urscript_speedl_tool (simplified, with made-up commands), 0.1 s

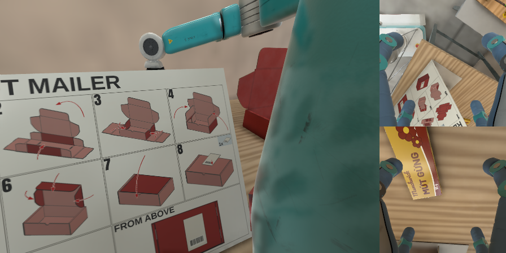R -105 194 465, 0 100 0, 94 0 -34, 115, tips 0 -64 123, 64 0 123, 0 64 123, -65 0 123. L -403 -62 -112, -1 100 2, -98 0 -21, 113, tips 0 63 123, 63 0 123, 0 -63 123, -64 0 123. Base. Head -57 27. Camera 1065, 0 45 89, 100 0 0

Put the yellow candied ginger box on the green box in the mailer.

right: speedl(in_tool([-0.002, -0.184, 0.012, 0.08, 0.01, -0.52]), a=5)
right: rq_move(23)
right: set_thumb([0.000, 0.000, 0.000])
right: set_index([0.000, 0.000, 0.000])
right: set_middle([0.000, 0.000, 0.000])
right: set_ring([0.000, 0.000, 0.000])
left: speedl(in_tool([0.000, 0.000, 0.000, 0.00, 0.00, 0.00]), a=5)
left: rq_move(26)
left: set_thumb([0.000, 0.000, 0.000])
left: set_index([0.000, 0.000, 0.000])
left: set_middle([0.000, 0.000, 0.000])
left: set_ring([0.000, 0.000, 0.000])
set_base([0.000, 0.000, 0.00])
set_head([0.00, 0.00])
